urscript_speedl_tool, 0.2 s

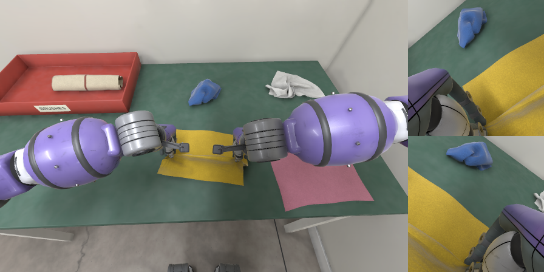R 99 475 248, 0 99 -14, 7 14 99, 0, tips 15 40 125, 21 51 126, 4 48 125, -13 47 121. L -100 475 258, -1 99 -15, -5 -15 -99, 0, tips 17 -44 124, 22 -58 126, 3 -47 124, -13 -47 121. Base. Head 0 56. Camera 546, 0 83 56, 100 0 0

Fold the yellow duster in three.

speedl(in_tool([-0.003, 0.075, -0.022, 0.22, 0.03, -0.01]), a=5) # right
rq_move(255) # right
set_thumb([0.000, 0.000, 0.000]) # right
set_index([0.000, 0.000, 0.000]) # right
set_middle([0.000, 0.000, 0.000]) # right
set_ring([0.000, 0.000, 0.000]) # right
speedl(in_tool([0.004, -0.081, -0.028, -0.22, -0.03, 0.03]), a=5) # left
rq_move(255) # left
set_thumb([0.000, 0.000, 0.000]) # left
set_index([0.000, 0.000, 0.000]) # left
set_middle([0.000, 0.000, 0.000]) # left
set_ring([0.000, 0.000, 0.000]) # left
set_base([0.000, 0.000, 0.00])
set_head([0.00, 0.00])
